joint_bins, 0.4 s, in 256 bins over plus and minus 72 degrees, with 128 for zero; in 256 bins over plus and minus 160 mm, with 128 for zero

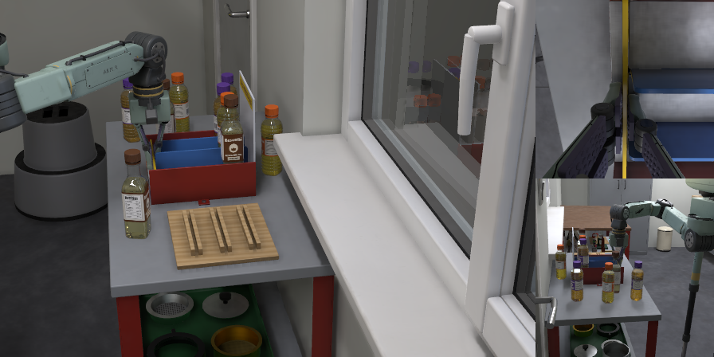R joints 98 102 -79 127 106 -91 -45, 539 -199 62, 0 0 -100, 97 -25 0, 3. Torso joints 612. Base. Camera 61 -1822 816, 38 82 -43, 91 -42 0

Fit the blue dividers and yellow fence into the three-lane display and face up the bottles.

128 128 128 128 128 128 128 33 128 128 128 128
